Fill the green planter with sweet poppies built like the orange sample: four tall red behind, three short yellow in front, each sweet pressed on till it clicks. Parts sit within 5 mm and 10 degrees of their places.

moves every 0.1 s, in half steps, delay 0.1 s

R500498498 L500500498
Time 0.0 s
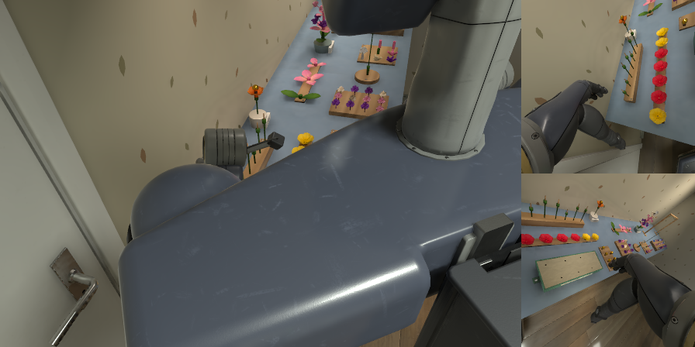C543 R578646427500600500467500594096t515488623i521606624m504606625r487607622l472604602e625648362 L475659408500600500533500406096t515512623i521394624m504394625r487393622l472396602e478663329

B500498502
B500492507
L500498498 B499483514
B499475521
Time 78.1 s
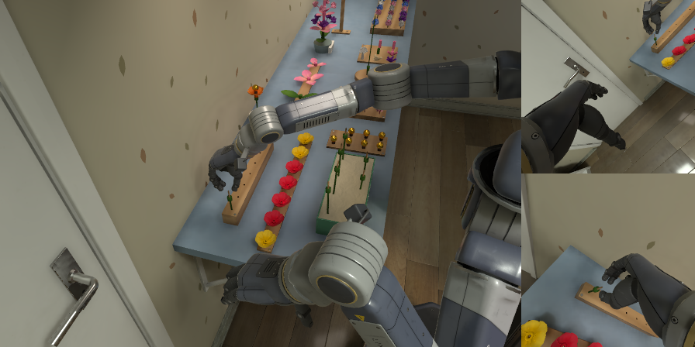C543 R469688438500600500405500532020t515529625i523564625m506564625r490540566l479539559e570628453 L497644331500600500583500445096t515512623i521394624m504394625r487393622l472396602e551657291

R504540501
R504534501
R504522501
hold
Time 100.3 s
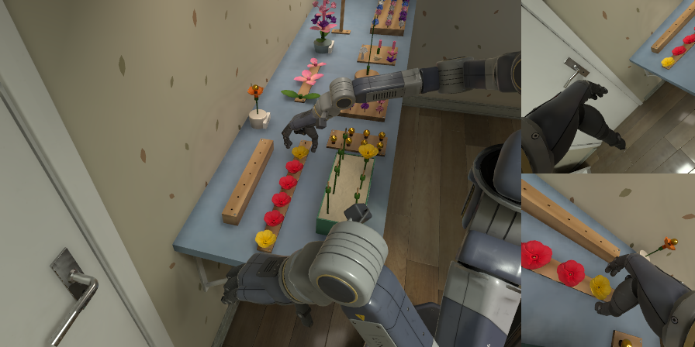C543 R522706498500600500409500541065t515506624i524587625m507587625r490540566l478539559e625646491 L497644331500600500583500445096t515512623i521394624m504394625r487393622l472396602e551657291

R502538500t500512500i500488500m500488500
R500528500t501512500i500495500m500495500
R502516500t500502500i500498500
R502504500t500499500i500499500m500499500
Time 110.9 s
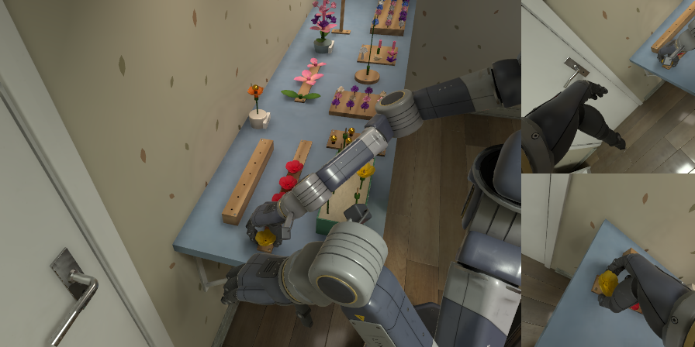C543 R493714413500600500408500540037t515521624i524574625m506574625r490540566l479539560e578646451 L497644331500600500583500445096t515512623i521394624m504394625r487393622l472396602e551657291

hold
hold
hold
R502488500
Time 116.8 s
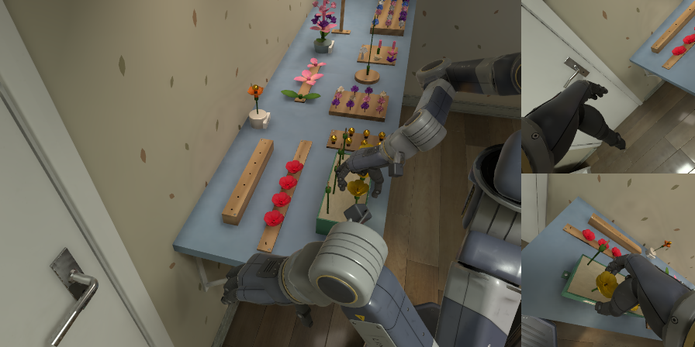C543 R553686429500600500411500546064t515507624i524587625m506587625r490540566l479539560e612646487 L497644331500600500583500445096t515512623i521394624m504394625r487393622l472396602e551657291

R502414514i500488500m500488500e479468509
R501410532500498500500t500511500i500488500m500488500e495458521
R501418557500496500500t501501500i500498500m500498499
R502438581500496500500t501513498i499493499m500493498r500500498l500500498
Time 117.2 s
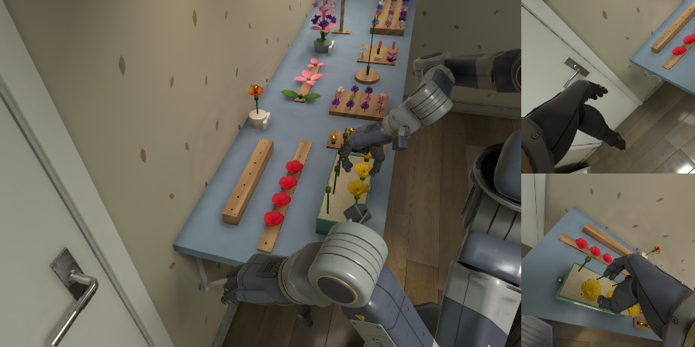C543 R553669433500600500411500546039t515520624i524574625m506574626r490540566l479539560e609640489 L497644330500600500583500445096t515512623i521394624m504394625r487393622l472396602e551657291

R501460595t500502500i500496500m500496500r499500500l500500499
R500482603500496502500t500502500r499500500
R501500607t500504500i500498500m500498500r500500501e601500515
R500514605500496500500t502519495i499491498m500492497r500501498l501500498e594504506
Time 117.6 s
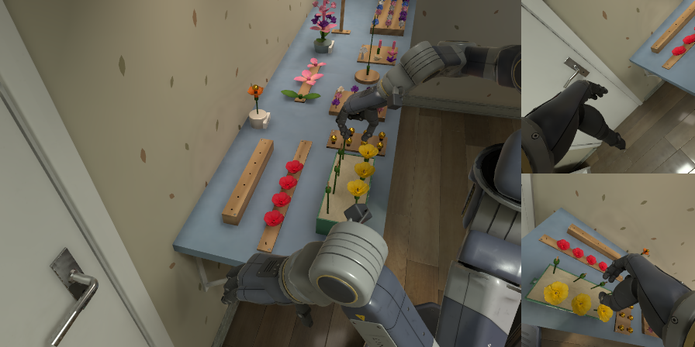C543 R552659453500600500410500543028t515526624i523568625m506569625r490540566l478539559e626636496 L497644331500600500583500445096t515512623i521394624m504394625r487393622l472396602e551657291

R500524603500494500500t500501500i500498500m500498500r501500500l501500500e580510496
R500534601t499494501i501502500m500502501e569516489
R499540599502496502500t499488503i501506501r500500501l500500502e557516487
R499548595502494502500l500500501e544516485
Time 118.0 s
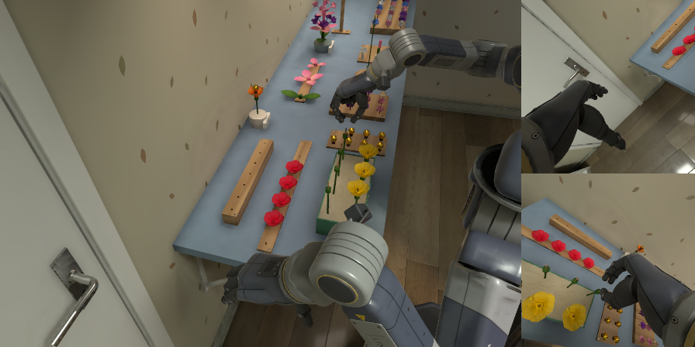C543 R552664476500600499408501540019t515531623i523565625m506566625r490540565l479539559e644638496 L497644331500600500583500445096t515512623i521394624m504394625r487393622l472396602e551657291

R500554591e532516485
R501560585500496500500
R500568579500496500500
R500574575502496502500
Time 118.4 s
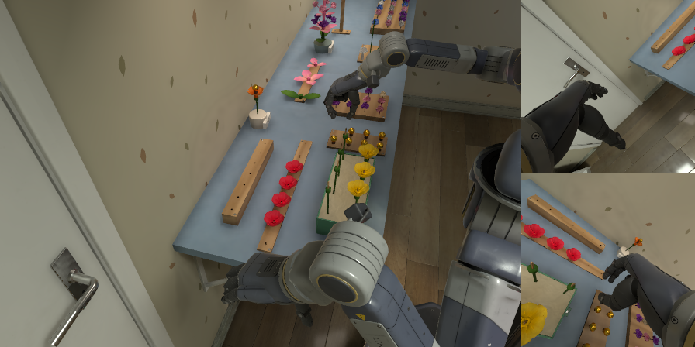C543 R551676496500600499407501537028t515525624i524569625m506568625r490540566l479539560e652642493 L497644331500600500583500445096t515512623i521394624m504394625r487393622l472396602e551657291

R500580565502496502500
R500584551500496500500e494522489
R501582534500496500500e491520491
R501564520e494518489
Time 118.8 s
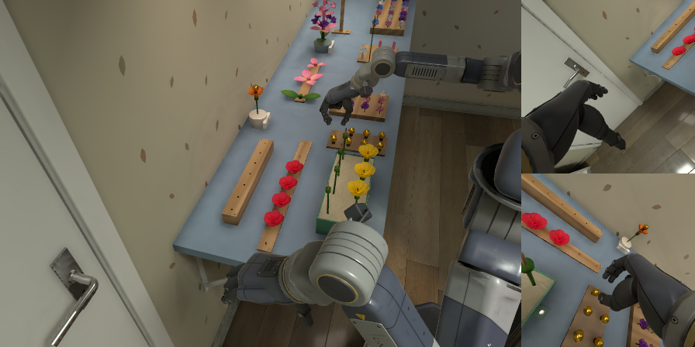C543 R551694511500600499406501534028t515525624i524569625m506568625r490540566l479539560e652647490 L497644331500600500583500445096t515512623i521394624m504394625r487393622l472396602e551657291

R501542506
R502520500
R502504498500498500500
hold
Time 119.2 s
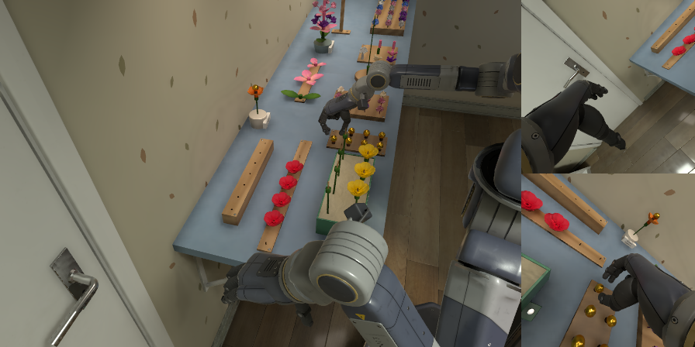C543 R551705514500600500406500533028t515525624i524569625m506568625r490540566l479539560e651650488 L497644331500600500583500445096t515512623i521394624m504394625r487393622l472396602e551657291

hold
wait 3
R500498500
hold
hold
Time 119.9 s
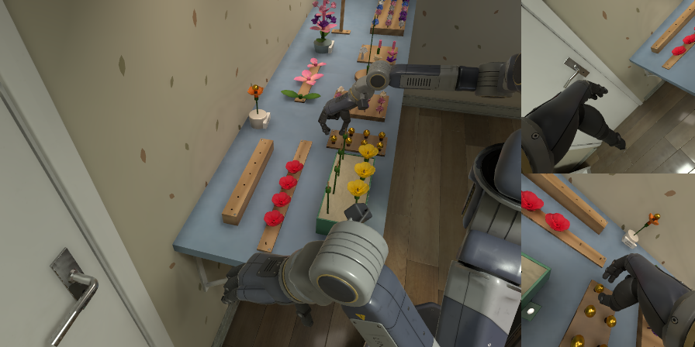C543 R550704514500600500405501532028t515525624i524569625m506568625r490540566l479539560e651650488 L497644331500600500583500445096t515512623i521394624m504394625r487393622l472396602e551657291

hold
hold
hold
R502498498
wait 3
R502512500
R502526500
R502528498
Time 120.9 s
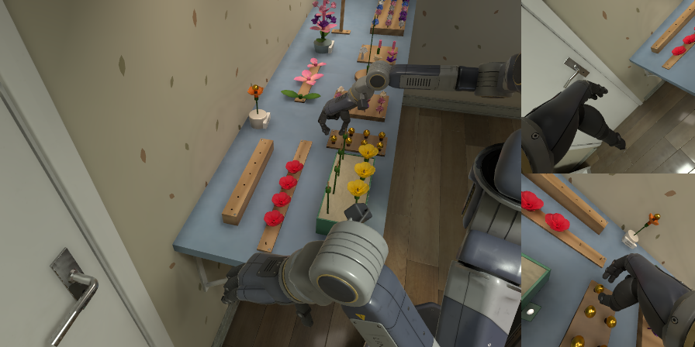C543 R550705514500600500405501532028t515525624i524569625m506568625r490540566l479539560e651650488 L497644331500600500583500445096t515512623i521394624m504394625r487393622l472396602e551657291

R504520497
R504512499
hold
hold
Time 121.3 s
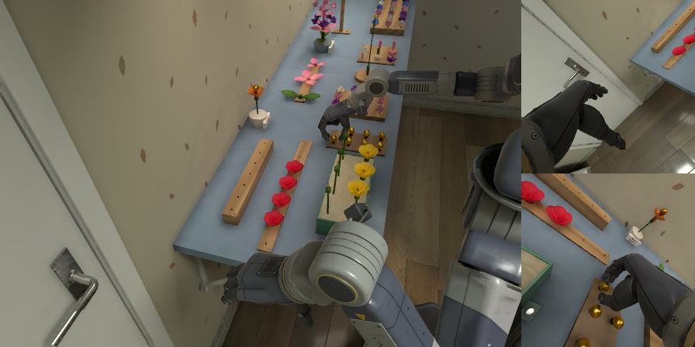C543 R551710514500600499405501532028t515525624i524569625m506568625r490540566l479539560e651652486 L497644331500600500583500445096t515512623i521394624m504394625r487393622l472396602e551657291

Rt500505500i500497500m500496500
Ri500496500
Rt500505500i500496500m500495500
Rt500504500i500496500m500495500
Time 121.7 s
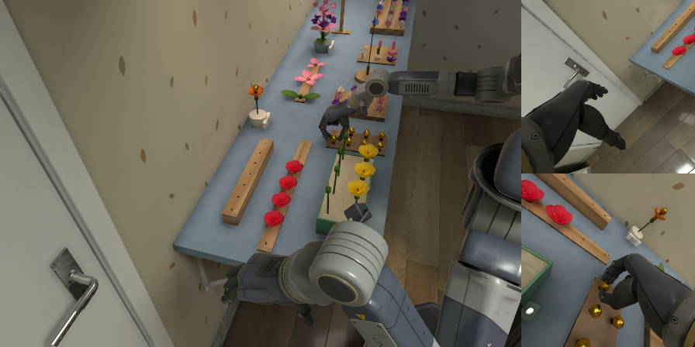C543 R551710514500600499405501532023t515528624i524566625m506566625r490540566l479539560e651652486 L497644331500600500583500445096t515512623i521394624m504394625r487393622l472396602e551657291

Rt500504500i500496500m500495500
Rt500499500i500496500m501500500
Rt500502500i499500500m500499500
Rt500503499m500499499r500500499l500500499
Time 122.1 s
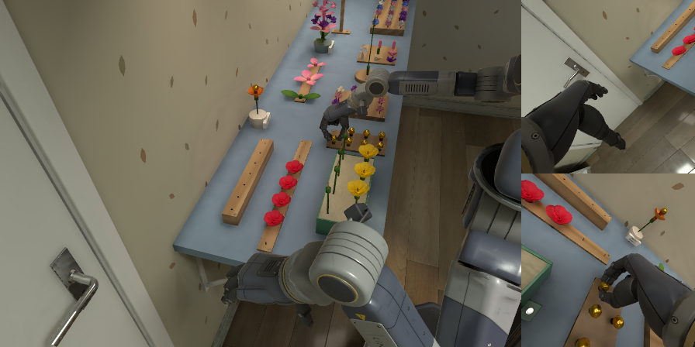C543 R551710514500600500405501532018t515529625i524562626m507563626r490540566l479539560e651652486 L497644331500600500583500445096t515512623i521394624m504394625r487393622l472396602e551657291

Rt500504499i500501500
Ri500499500r500500498l500500498
hold
hold
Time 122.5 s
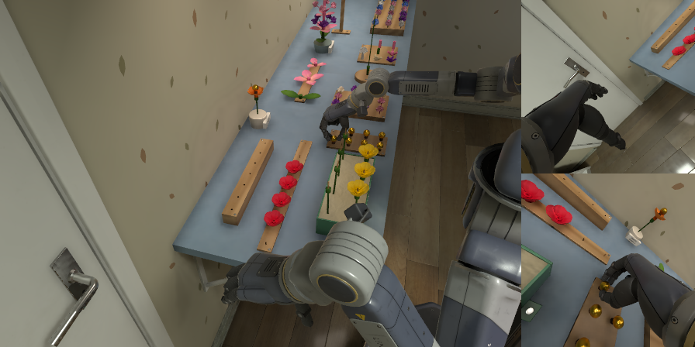C543 R551710514500600500405501532017t515530625i524564626m506563625r490540564l478539558e651652486 L497644331500600500583500445096t515512623i521394624m504394625r487393622l472396602e551657291

R502480498
R501458496
R504434487e512476514
R510416470e519472515
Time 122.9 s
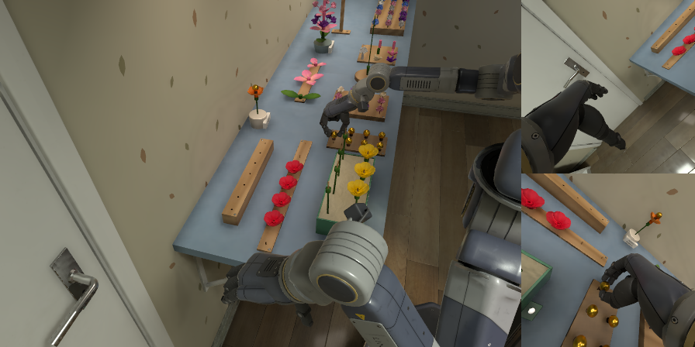C543 R551704513500600500405500532017t515530625i524563626m506563625r490540564l478539558e651651487 L497644331500600500583500445096t515512623i521394624m504394625r487393622l472396602e551657291

R516408457e520474513
R518408447e520474511
R519414438500500500500e514476510
R520418432e512476510
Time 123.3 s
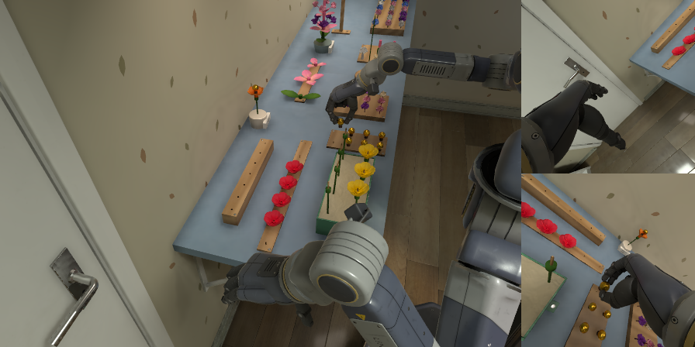C543 R554684503500600500405500532017t515530625i524563626m506563625r490540564l478539558e656645490 L497644331500600500583500445096t515512623i521394624m504394625r487393622l472396602e551657291

R523424424e508478511
R524432417e504480512
R527448411e497490507
R528468405e492498503
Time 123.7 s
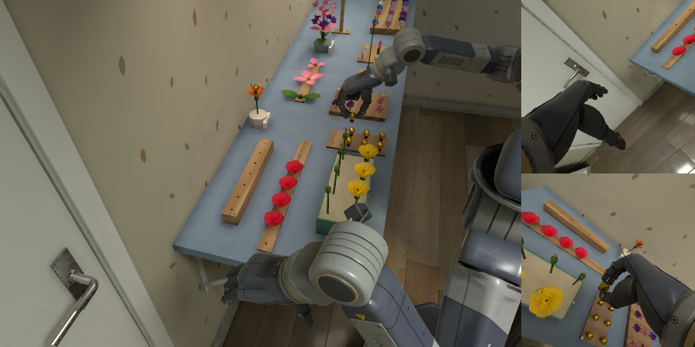C543 R559669486500600500405500532017t515530625i524563626m506563625r490540564l478539558e658641492 L497644331500600500583500445096t515512623i521394624m504394625r487393622l472396602e551657291

R526498409e495510497
R524524421e498522488
R518532447e502524486
R509528468e504520489
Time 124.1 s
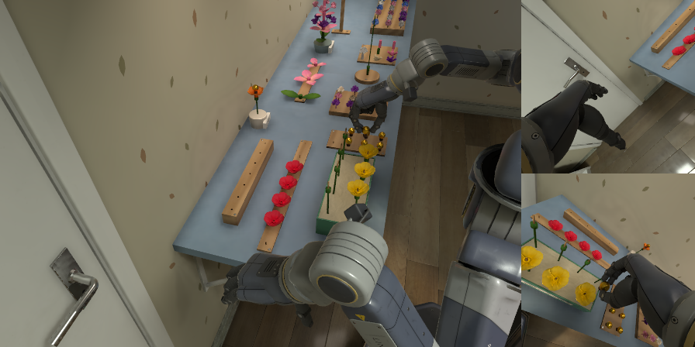C543 R564670468500600500405500532017t515530625i524563626m506563625r490540564l478539558e657643491 L497644331500600500583500445096t515512623i521394624m504394625r487393622l472396602e551657291

R504518485
hold
R502500500
hold
hold
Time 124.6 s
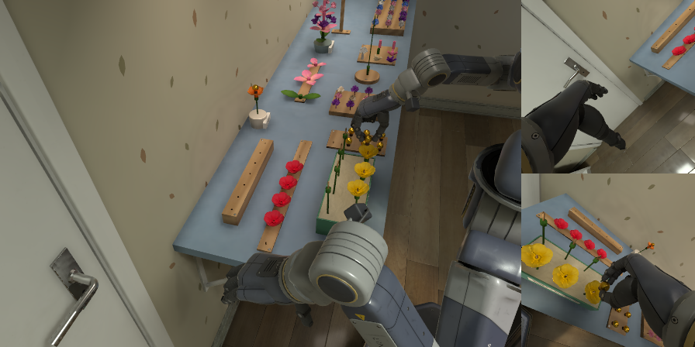C543 R565673465500600500405500532017t515530625i524563626m506563625r490540564l478539558e658645489 L497644331500600500583500445096t515512623i521394624m504394625r487393622l472396602e551657291

hold
hold
R502500502
hold
R504500499
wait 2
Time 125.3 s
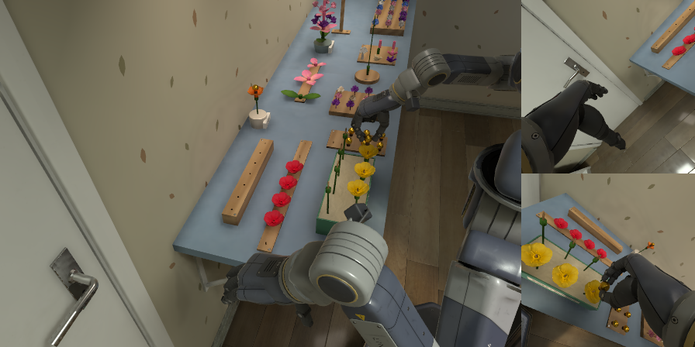C543 R565673465500600500405500532017t515530625i524563626m506563625r490540564l478539558e658645489 L497644331500600500583500445096t515512623i521394624m504394625r487393622l472396602e551657291

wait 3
R506518497496500503500
R510532496493500505500
R510524498494500503500
R506512499
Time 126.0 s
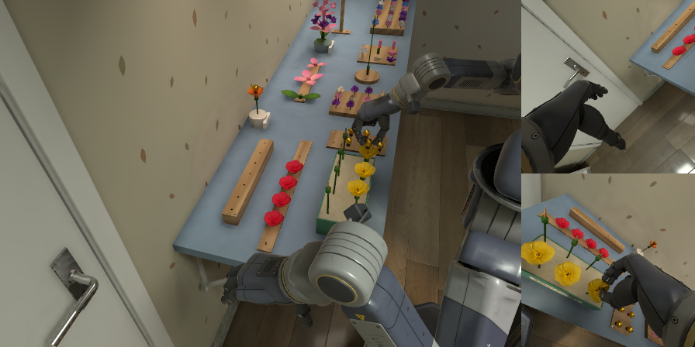C543 R566677465498600497405500532017t515530625i524563626m506563625r490540564l478539558e662648485 L497644331500600500583500445096t515512623i521394624m504394625r487393622l472396602e551657291

R502508500
R500508500
hold
hold
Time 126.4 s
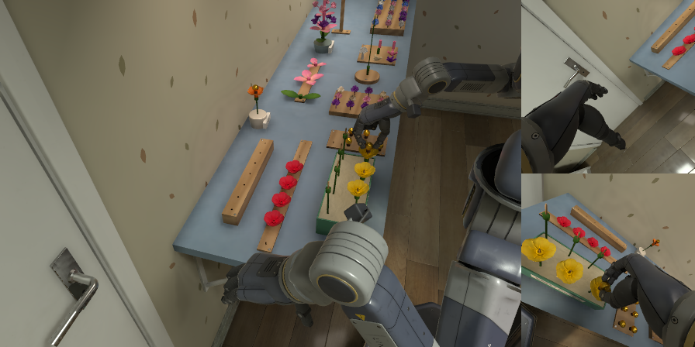C543 R566679465499600496405500532017t515530625i524563626m506563625r490540564l478539558e664649484 L497644331500600500583500445096t515512623i521394624m504394625r487393622l472396602e551657291

R502500500
hold
Rt500504499i500498499m500497499
R502502498t501513497i499494498m499494498r500501499l501500499
R502504498t502522493i499489497m499489496r500500497l501501498
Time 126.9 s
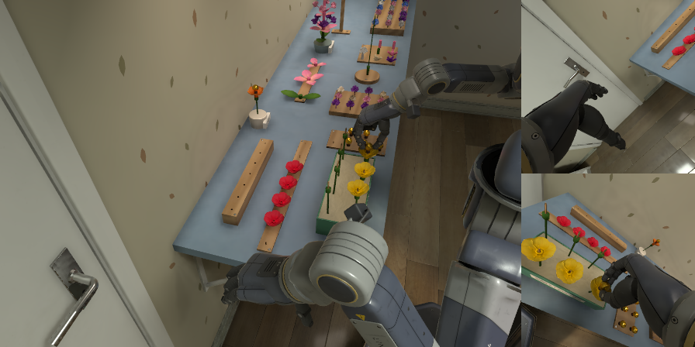C543 R566680465498600496405500532017t515530624i524563626m506563625r490540564l478539558e664649484 L497644331500600500583500445096t515512623i521394624m504394625r487393622l472396602e551657291

R500502498t502527490i498487496m499487495
R498502498t502525490i498487495r500500497l500500498
Rt502526490i498486495m500487495r500500497l500500498
R500504500l500500498
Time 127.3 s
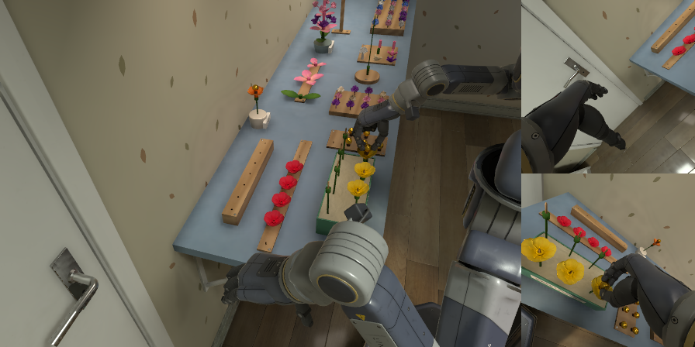C543 R565680464498600496405500532012t516533624i524562625m505560625r490540561l479540555e663650484 L497644331500600500583500445096t515512623i521394624m504394625r487393622l472396602e551657291

R502510500r500501497l500501498
R502514500t502526489l500501498
R502514500
R502514500r500501498l500501498
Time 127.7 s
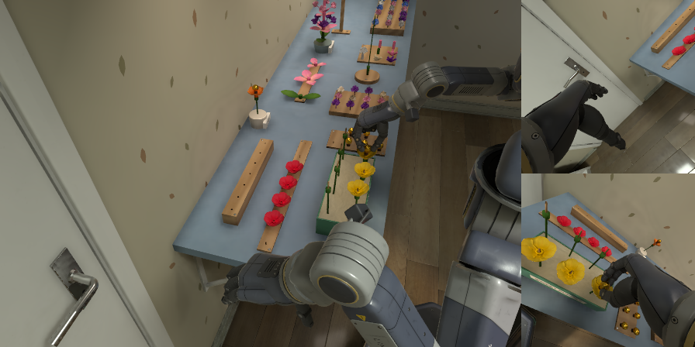C543 R565681464498600496405499532012t516533624i525561625m506560625r490541557l478541552e663650483 L498644330500600500583500445096t515512623i521394624m504394625r487393622l472396602e551657291

R502506502
R504498501
R504498499
hold
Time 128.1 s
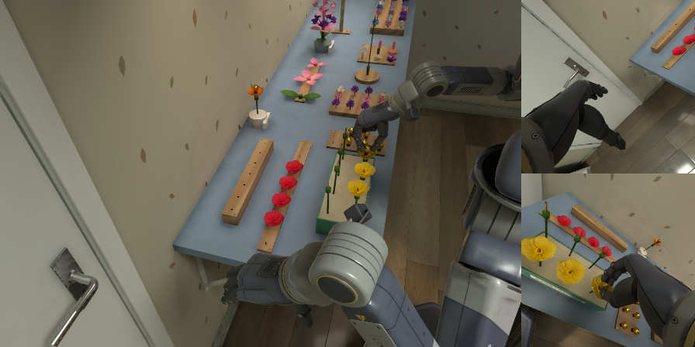C543 R565681464498600496405500532012t516533624i525561625m506560625r490542556l478542551e663650484 L497644331500600500583500445096t515512623i521394624m504394625r487393622l472396602e551657291

hold
R502500500501500496500t501522492i497489496m500490495r499501500
R500498502504500489500t501517494i497491497m500492496
R500498502506500487500t500513496i498493498m500494497
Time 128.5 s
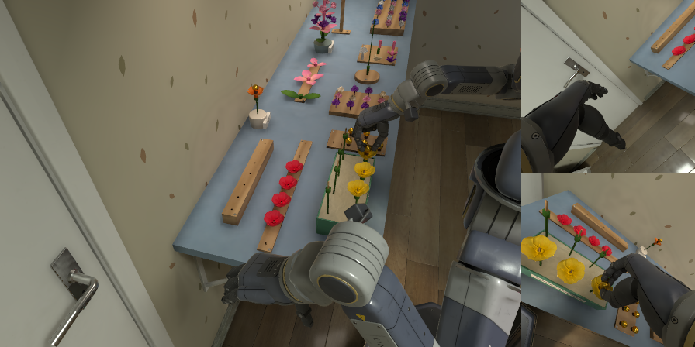C543 R566681464501600497405502532012t516533624i524561625m506560625r490542556l478542551e662650484 L498644331500600500583500445096t515512623i521394624m504394625r487393622l472396602e551657291

R500498502506500489500t500510497i498494498m500495498
R502500500505500493500t500509498i499495499m500496499
R502502500t500508498i499496499
R504502499t500507498m500497499
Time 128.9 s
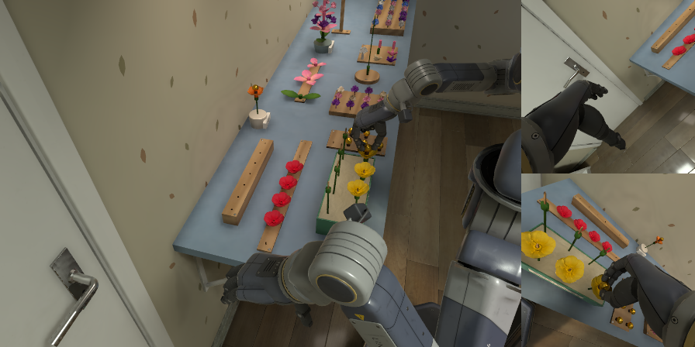C543 R565681465508600501406508532014t515532624i524562625m506561626r490543556l478542551e656648488 L497644331500600500583500445096t515512623i521394624m504394625r487393622l472396602e551657291

Rt500505499i499497499m500498499l500500501
Rt500502500i500499500m500499500l500500501
Rt500499500i500501500m500501500l500500499
Rt500499500i500502500m500503500l500500499
R502502500t500498500i500503500m500504500
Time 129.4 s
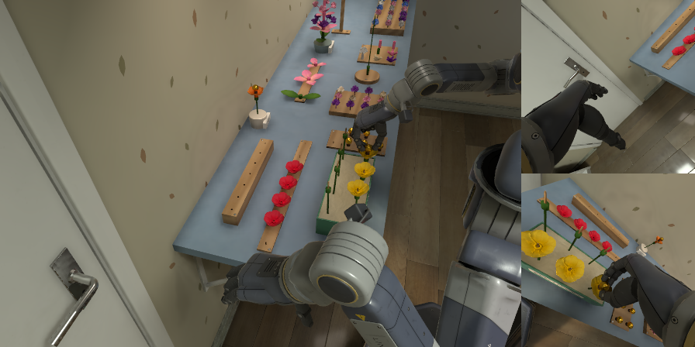C543 R566681465508600501406507532016t515530625i524562626m506561626r490543556l478542551e656648488 L497644331500600500583500445096t515512623i521394624m504394625r487393622l472396602e551657291

hold
Ri500502500
Ri499500500m500501500r500498503l501500501
Ri500499500r501497504l501498505
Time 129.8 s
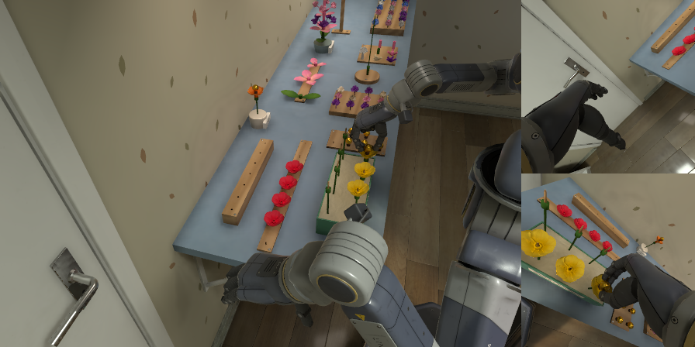C543 R566681465508600501406508532021t515529625i524565625m506565626r490543556l477542550e656648488 L497644331500600500583500445096t515512623i521394624m504394625r487393622l472396602e551657291

Ri500499500r500500505l501498504
Rr500500503l501498506
Rr500500502l500500503
Rr500500502l500500503
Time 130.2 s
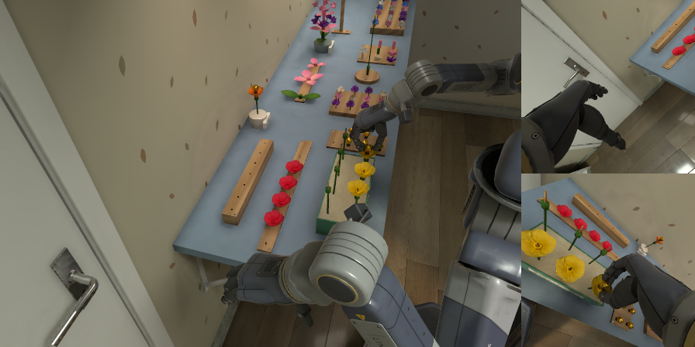C543 R566681465508600501406508532021t515528625i524565626m506565626r490541561l478539556e656648488 L497644331500600500583500445096t515512623i521394624m504394625r487393622l472396602e551657291

Rt500497500i500503500m500503500r500500502
R502496500i500504500r500500502l501500502
R502492500r500500502
R502480500r500500502
R502468502e488482516
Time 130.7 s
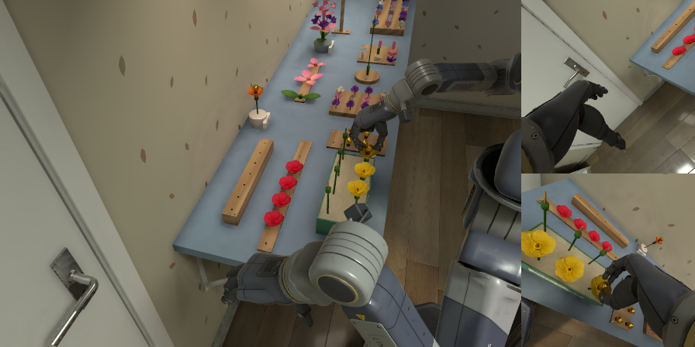C543 R566681465508600501406507532026t515526625i524568625m506568626r490541564l478539559e656648488 L497644331500600500583500445096t515512623i521394624m504394625r487393622l472396602e551657291

R501458518r500499501e495474519
R498454541500500502500r500499501
R497466569
R498484589498500502500
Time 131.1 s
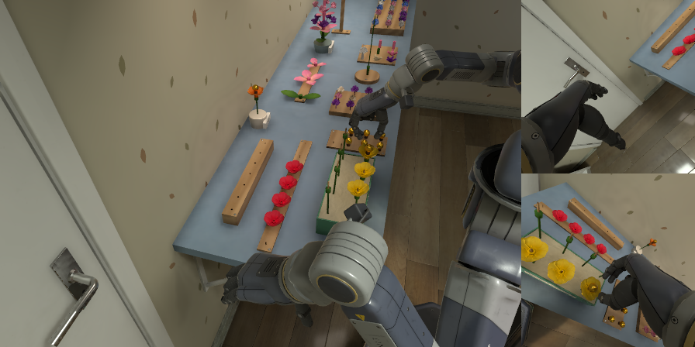C543 R565672469508600501406507532027t515526625i524569626m506568626r490540566l479540559e655643491 L497644331500600500583500445096t515512623i521394624m504394625r487393622l472396602e551657291

R497508596499500504500
R496530594501500506500
R497552585e522514484
R497568573501500504500e516518483
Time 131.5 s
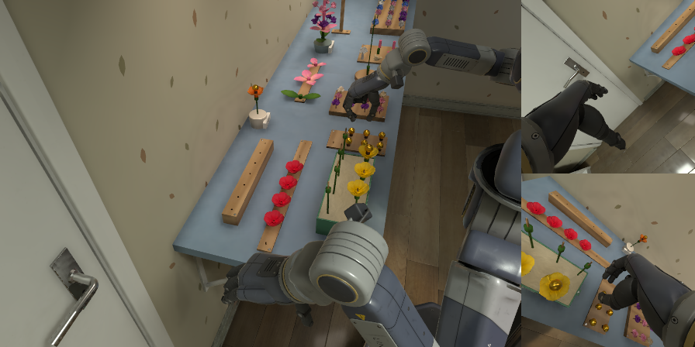C543 R564673490505600500405505532027t515526625i524569626m506568626r490540566l479540559e661642489 L497644331500600500583500445096t515512623i521394624m504394625r487393622l472396602e551657291

R498578563501500506500
R498584553
R498584541501500504500
R499578531
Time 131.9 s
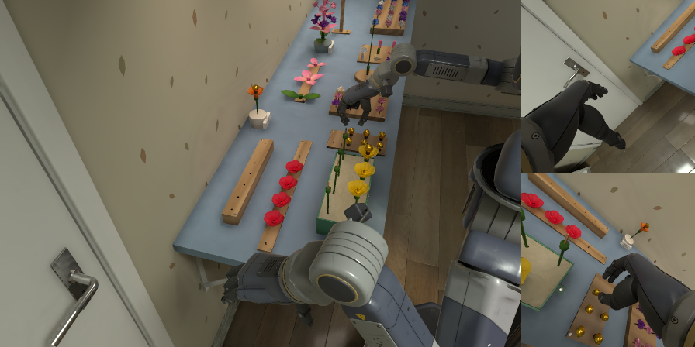C543 R563690504503600500405502532027t515526625i524569626m506568626r490540566l479540559e663648485 L497644331500600500583500445096t515512623i521394624m504394625r487393622l472396602e551657291

R501560520501502504500e498518486
R502538512
R503518506500500502500
hold
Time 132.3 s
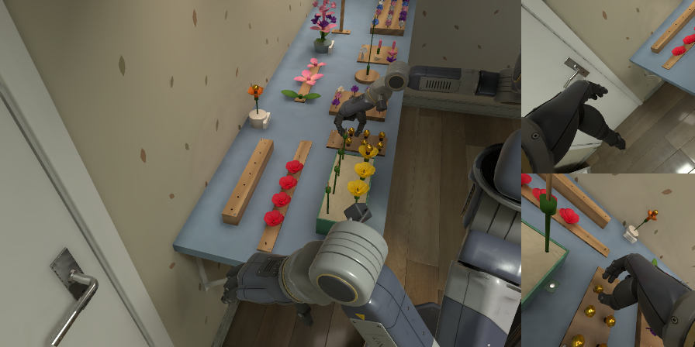C543 R562703509501600500405501533027t515526625i524569626m506568626r490540566l479540559e663652482 L497644331500600500583500445096t515512623i521394624m504394625r487393622l472396602e551657291

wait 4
R500498498
hold
hold
hold
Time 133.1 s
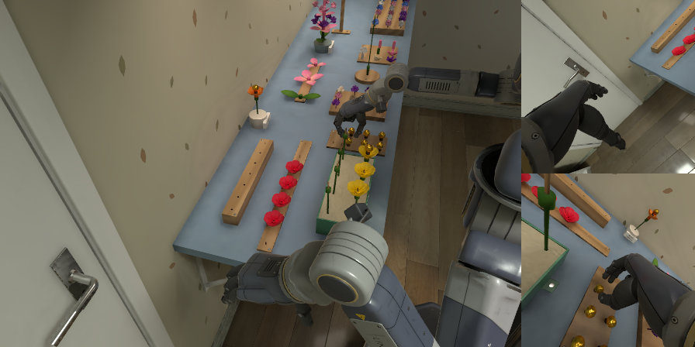C543 R562705510500600500405500532027t515526625i524569626m506568626r490540566l479540559e662653482 L497644331500600500583500445096t515512623i521394624m504394625r487393622l472396602e551657291

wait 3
R502512500
R504524499
R504526497
R502522500
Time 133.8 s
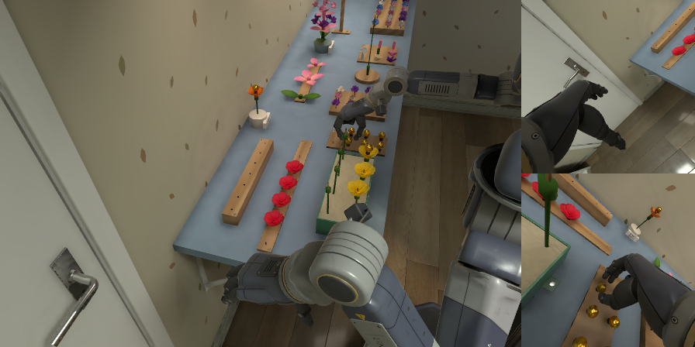C543 R562707510500600500405500532027t515526625i524569626m506568626r490540566l479540559e662654481 L497644331500600500583500445096t515512623i521394624m504394625r487393622l472396602e551657291

R502512500
hold
hold
Rt500506500i500495500m500495500
Rt500507500i500494500m500494500
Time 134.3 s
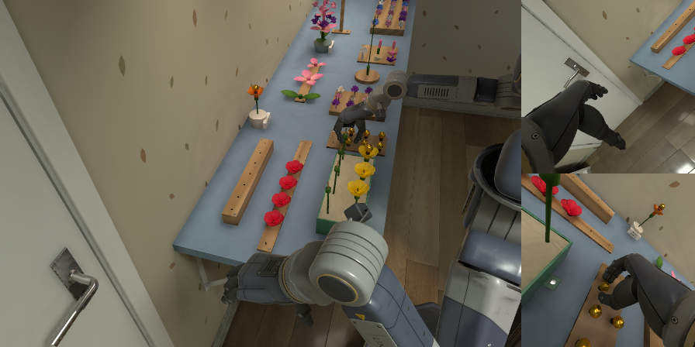C543 R563710510500600500405500532027t515526625i524569626m506568626r490540566l479540559e662655480 L497644331500600500583500445096t515512623i521394624m504394625r487393622l472396602e551657291

Ri500494500m500494500
Rt500506499i500494499m500494499
Rt500503499i500499500m500498499
Rt500504499i499499500m500498499r500500499
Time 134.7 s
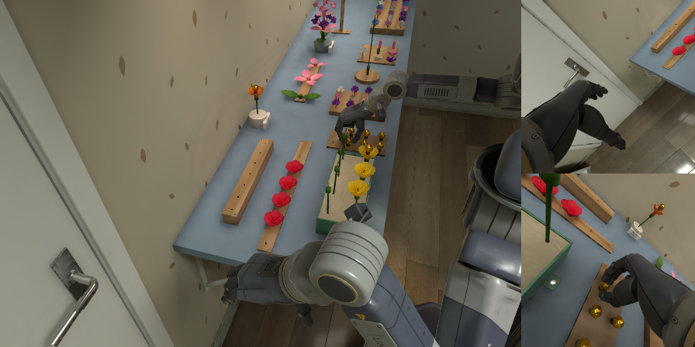C543 R562710510500600500405500532017t515530625i524563626m506563626r490540566l479540559e662655480 L497644331500600500583500445096t515512623i521394624m504394625r487393622l472396602e551657291

Rl500500499
Rr500501498
Rl500500498
hold
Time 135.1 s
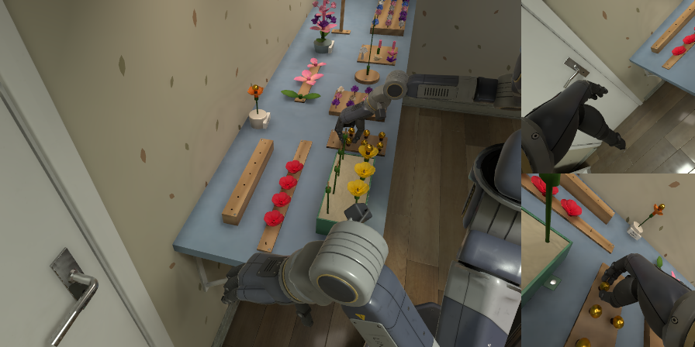C543 R563710510500600500405500532017t515530625i523563626m506563626r490541564l479540558e662655480 L497644331500600500583500445096t515512623i521394624m504394625r487393622l472396602e551657291

hold
R502480500
R502458498
R501434492
R501414482e506468523
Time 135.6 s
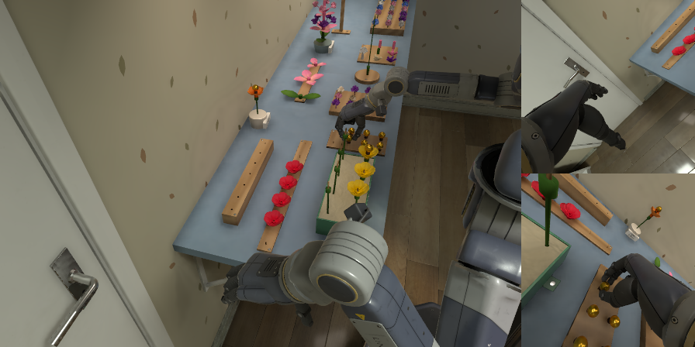C543 R562706510500600500405500532017t515530625i523563626m506563626r490541564l479540557e663654481 L497644331500600500583500445096t515512623i521394624m504394625r487393622l472396602e551657291

R499406466e506466523
R499408452e501472520
R498414438e495476519
R497422426e489478520
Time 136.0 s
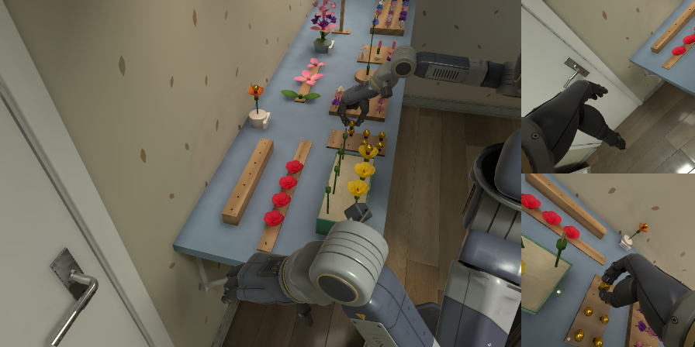C543 R562687503500600500405500532017t515530625i523563626m506563626r490541564l479540557e664647485 L497644331500600500583500445096t515512623i521394624m504394625r487393622l472396602e551657291

R495432416e481482519
R496442410e475486520
R497456403e463490520
R496468399e452496518
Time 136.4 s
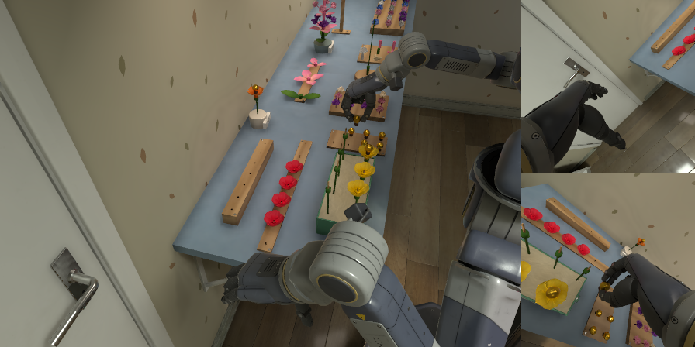C543 R561671485500600500405500532017t515530625i523563626m506563626r490541564l479540557e660643489 L497644331500600500583500445096t515512623i521394624m504394625r487393622l472396602e551657291

R494482396e442502515
R494496396e431506511
R497512401e432516503
R496526412e438522493
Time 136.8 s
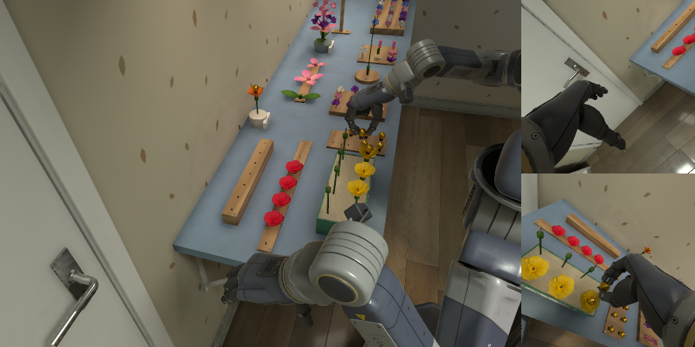C543 R560667462500600500405500532017t515530625i523563626m506563626r490541564l479540557e648644492 L497644331500600500583500445096t515512623i521394624m504394625r487393622l472396602e551657291

R498528436e456520491
R500522462
R501512484
R501504496
